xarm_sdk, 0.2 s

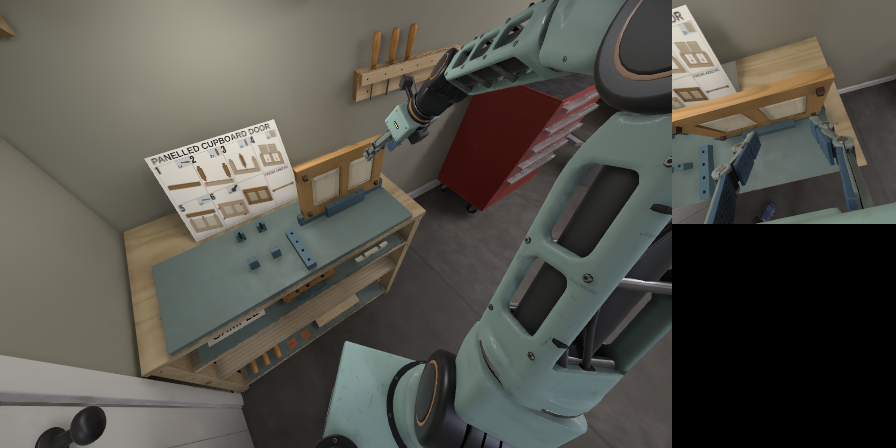R 600 181 1115, 36 39 -85, 74 -67 0, 75. Base. Camera -8 155 1524, 60 16 -79, 26 -97 0
arm.set_servo_cartesian([600.4, 181.1, 1114.9, 179.8, -32.0, 48.1])
arm.set_gripper_position(460)
base.move(0.0, 0.0, 0.0)

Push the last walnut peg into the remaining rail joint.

arm.set_servo_cartesian([585.1, 188.4, 1124.9, 179.8, -30.2, 48.2])
arm.set_gripper_position(706)
base.move(-0.1, 0.1, 0.0)
